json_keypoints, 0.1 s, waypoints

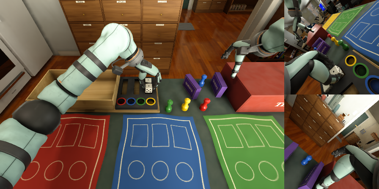R 649 -305 126, 10 0 -100, 99 -7 10, 81, tips 13 -10 103, 17 87 105, 3 90 105. L 619 -27 52, 0 0 -100, 0 100 0, 21, tips 12 -21 104, 18 -54 105, 4 -55 105. Base. Head 0 28. Camera 268 -1 400, 66 0 -75, 0 -100 0
{"right": {"points": [637.4, -304.7, 245.7, 599.3, -301.4, 121.4, 699.2, -308.1, 131.3], "thumb": [12.7, -10.4, 103.2], "index": [17.5, 87.3, 104.9], "middle": [3.1, 89.6, 105.4]}, "left": {"points": [618.4, -27.4, 171.6, 619.0, -6.5, 51.6, 618.8, -48.0, 51.6], "thumb": [12.2, -20.8, 104.2], "index": [17.8, -54.4, 105.4], "middle": [3.5, -55.4, 105.0]}, "base": [0.0, 0.0, 0.000], "head": [0.002, 0.488]}

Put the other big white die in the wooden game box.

{"right": {"points": [637.7, -305.5, 245.4, 600.0, -302.2, 121.1, 699.0, -308.8, 130.9], "thumb": [12.8, -10.8, 103.6], "index": [17.5, 89.1, 104.7], "middle": [3.1, 89.9, 105.4]}, "left": {"points": [618.5, -27.4, 169.3, 619.0, -13.6, 49.3, 618.9, -41.1, 49.3], "thumb": [13.5, -33.5, 101.2], "index": [17.7, -45.7, 103.4], "middle": [3.6, -52.6, 104.1]}, "base": [0.3, 0.2, 0.000], "head": [0.005, 0.488]}
